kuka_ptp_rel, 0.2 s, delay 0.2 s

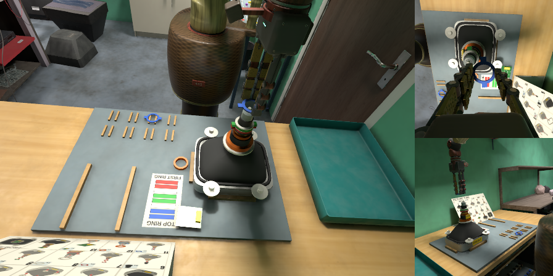R joints -16 21 18 76 0 64 -86, 659 177 1116, 0 0 -100, 98 21 0, 42. Torso joints 254. Base. Camera 1040 96 1400, -66 -1 -75, -13 99 10

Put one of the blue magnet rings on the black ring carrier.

PTP_REL {A1 -0.06, A2 -0.38, A3 1.57, A4 1.94, A5 0.53, A6 -3.06, A7 -1.01}
GRIP(34.4)
